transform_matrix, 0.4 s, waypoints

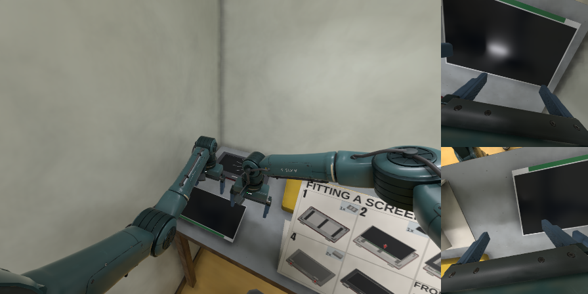R 505 -16 74, 0 0 -100, 21 98 0, 110. L 583 153 72, 0 0 -100, 22 98 0, 110. Base. Camera 117 16 590, 82 15 -55, 18 -98 0
right matrix: -0.977 0.213 -0.001 0.505 0.213 0.977 -0.004 -0.016 0.000 -0.004 -1.000 0.074; gripper: 0.110
left matrix: -0.975 0.221 0.003 0.583 0.221 0.975 -0.003 0.153 -0.003 -0.002 -1.000 0.072; gripper: 0.110
base: 0.000 0.000 0.000

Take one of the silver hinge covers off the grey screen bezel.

right matrix: -0.977 0.213 -0.001 0.504 0.213 0.977 -0.004 -0.016 0.000 -0.005 -1.000 0.074
left matrix: -0.976 0.219 0.004 0.583 0.219 0.976 -0.004 0.153 -0.004 -0.003 -1.000 0.072
base: 0.107 0.008 -0.035
